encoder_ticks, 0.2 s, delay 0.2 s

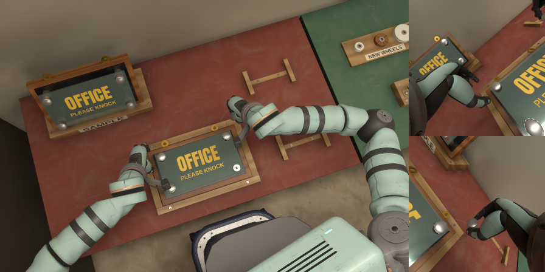R joints 63 40 -54 112 71 -105 96, 498 -59 103, -6 0 -100, 98 21 -6, 10, tips 13 23 104, 13 55 105, 6 37 55. L joints 50 78 -51 132 66 -68 92, 451 208 114, -2 -21 -98, -100 8 0, 27, tips 13 -12 104, 13 -67 106, 5 -37 62. Torso joints 219. Base. Camera 235 139 1163, 21 -9 -97, -32 -95 2
2763,2498,1434,3328,2856,858,3137,10,13,23,104,13,55,105,6,37,55,2615,2940,1463,3547,2794,1270,3099,27,13,-12,104,13,-67,106,5,-37,62,219,0,0,2048

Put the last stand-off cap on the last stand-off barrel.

2639,2550,1502,3446,2826,1020,3110,0,13,30,103,14,48,103,5,37,55,2616,2939,1463,3547,2794,1269,3099,27,13,-12,104,13,-67,106,5,-37,62,219,0,0,2048
